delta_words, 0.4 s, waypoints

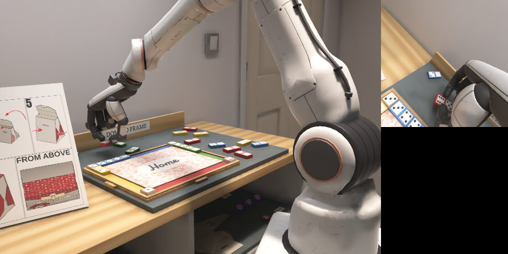R -252 308 1064, 0 100 0, -86 0 50, 8, tips 24 45 155, 25 86 157, 9 62 93, -14 58 83, -30 58 75. Base. Camera 372, 0 24 97, 100 2 0

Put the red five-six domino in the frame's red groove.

R right 32 near 11 cw 18 tipright 1 close 8t500506497i501494497m500502497r499502497l500501497
